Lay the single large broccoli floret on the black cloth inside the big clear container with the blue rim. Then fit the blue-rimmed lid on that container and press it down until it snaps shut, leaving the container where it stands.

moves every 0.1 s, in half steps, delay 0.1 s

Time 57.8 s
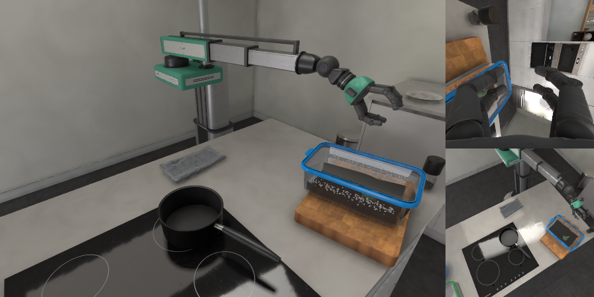C530 R627579433559544433529410467051t518467646i518533646m482533646r482467647e573552492

R498500498502502498500t500499500i500501500m500502500r500499500
R485506491511508491500t500492500i500508500m500508500r500492500
R471512482523514485500m500508500
R456518475533522476500
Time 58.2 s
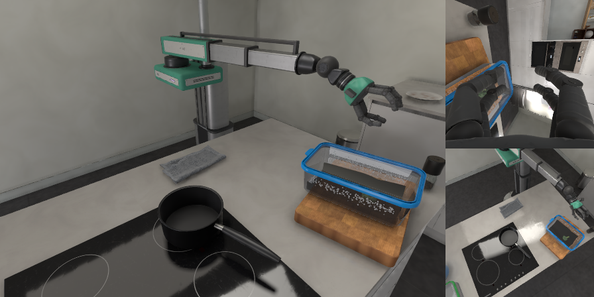C530 R624580432558546433524411460058t518463647i518536646m482536647r482464647e570552490

R450522471540528472500
R448522473542528469500
R448522473544528469500
R450520475544530469500
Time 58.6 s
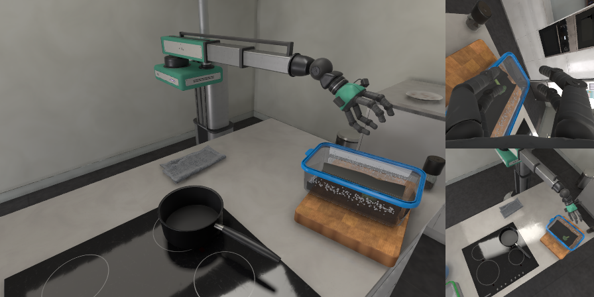C530 R613585425556553437495426433066t518459646i518541646m482540646r482460647e561552482

R455520477542530469500
R459518478544530469500
R459518478544530469500
R464518476544528471500
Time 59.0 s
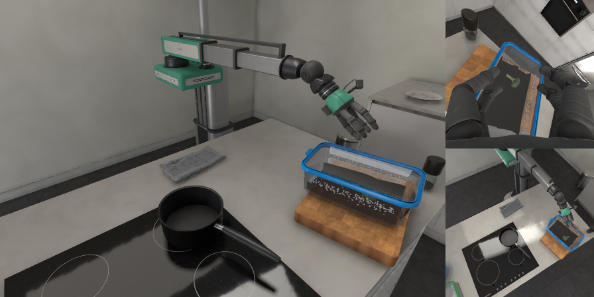C530 R603589420556561443463458418066t518459646i518541646m482540646r482460647e553552474

R474522471545528475500
R498536462547528489500
R519548453546524503500
R531546454537514514500
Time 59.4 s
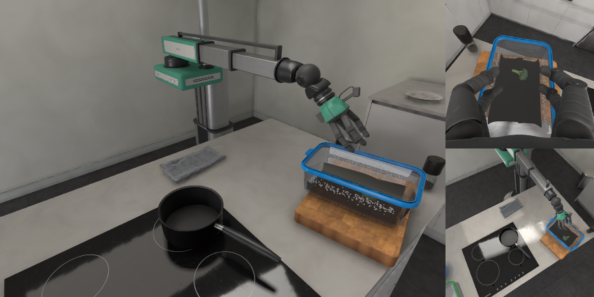C530 R600596413553572455441493420066t518459646i518541646m482540646r482460647e555552459

R530538466525506519500
R521530483517502519500
R510526493515500519500
R502520498513500515500
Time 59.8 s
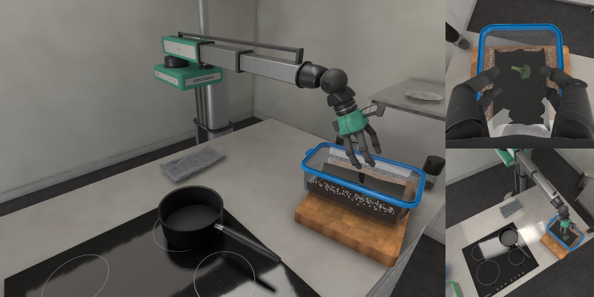C530 R605604407540585468437500422066t518459646i518541646m482540646r482460647e567552447

R502514498509500511500
R502510500507500510500
R502508500504500508500
R502506500504500506500
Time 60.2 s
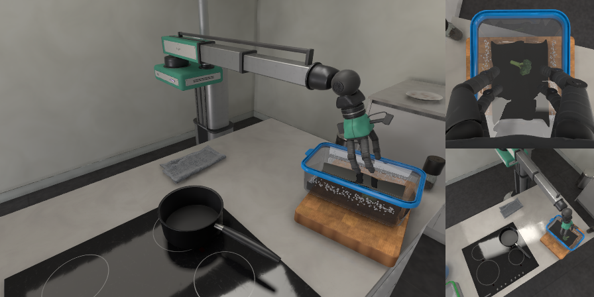C530 R605607407533591473437500422066t518459646i518541646m482540646r482460646e571552444

R502506498504498504500
hold
R500504500500500502500r500499501
R500504500r500499501
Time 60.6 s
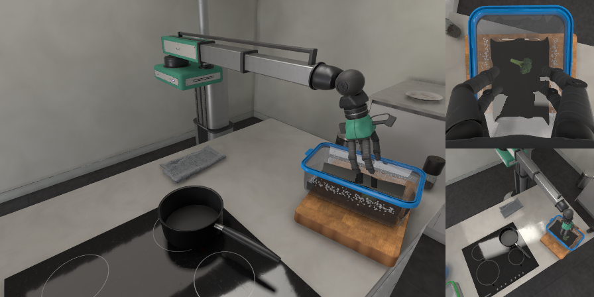C530 R605608407531592475437500422066t518459646i518541646m482541646r482460646e572552442

Rm500500501
hold
R500506498500500502500
R500506498502500502500m500500502r500498502
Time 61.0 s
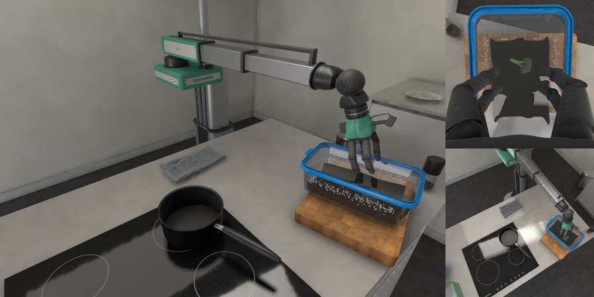C530 R606608407530592476437500422066t518459646i518541646m482541646r482460646e572552442

hold
Rm500501502
hold
R500506500
Rr500498502
R500506500500500502500
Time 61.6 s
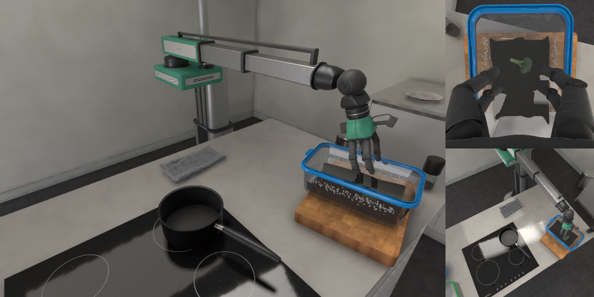C530 R606608407530592476437500422066t518459646i518541646m482541646r482460646e573552441

Rr500497502
Rm500501502
hold
Rr500496502
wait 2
R498498500494498492500
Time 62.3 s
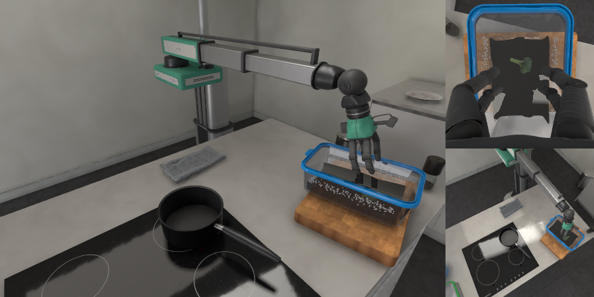C530 R606608407529593476437500422066t518459646i518541646m482541647r482460646e573552441

R496490502487498485500r500495501
R496480502483500481500m500502501r500495501
R496472504483500479500r500497500
R491470511485500481500m500500499r500502499
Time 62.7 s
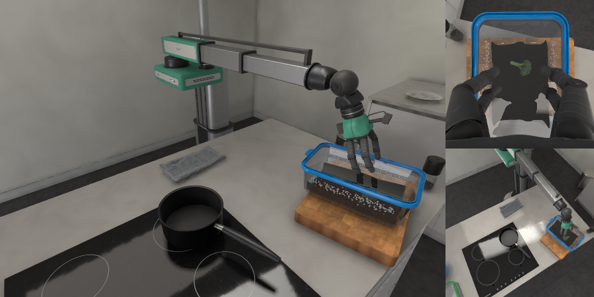C530 R605605407539587468437500422066t518459646i518541646m482542648r482456648e566552448

R485472517485500481500r500503499
R478464529483500479500r500503499
R466456542480500475500
R455454557480500475500m500500499
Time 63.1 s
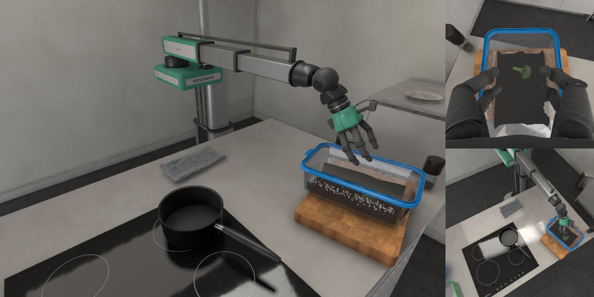C530 R602598412552575458437500422066t518459646i518541646m482541647r482459647e553552461

R448458567481498479500
R446462573485498483500
R444466575487500483500
R442468576487500485500
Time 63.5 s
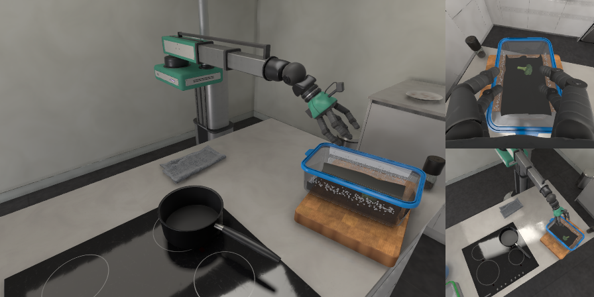C530 R590588427563560450438500422066t518459646i518541646m482541646r482459647e535552481

R444468573489500487500
R455474559491500489500
R468482540494500492500
R485492519
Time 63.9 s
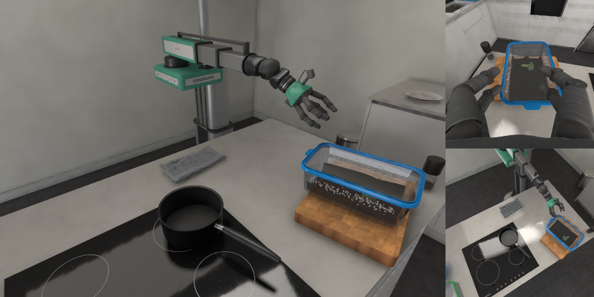C530 R579582441568549446438500422066t518459646i518541646m482541646r482459647e523552497

R496498506
R500500500500500500500
hold
hold
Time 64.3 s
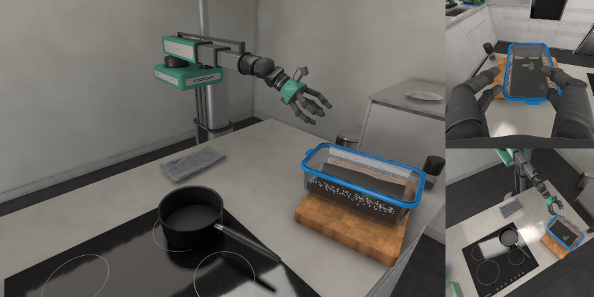C530 R578581443568548445438500422066t518459646i518541646m482541646r482459647e522552498

hold
hold
hold
hold
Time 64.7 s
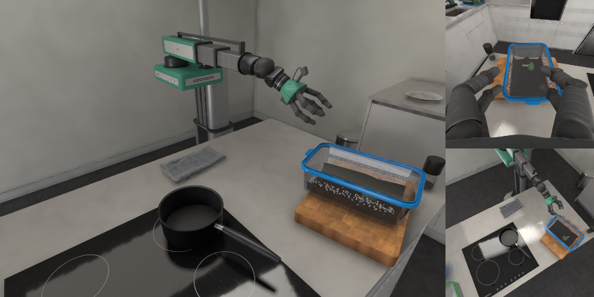C530 R578581443568548445438500422066t518459646i518541646m482541646r482459647e522552498

hold
hold
hold
hold
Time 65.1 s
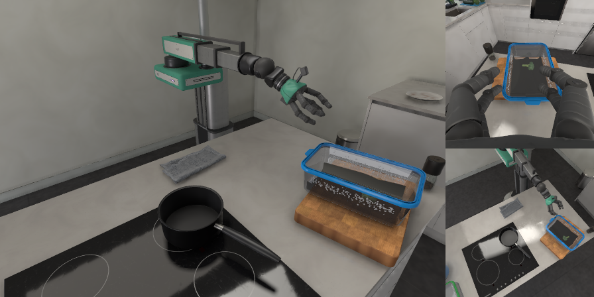C530 R578581443568548445438500422066t518459646i518541646m482541646r482459647e522552498

done
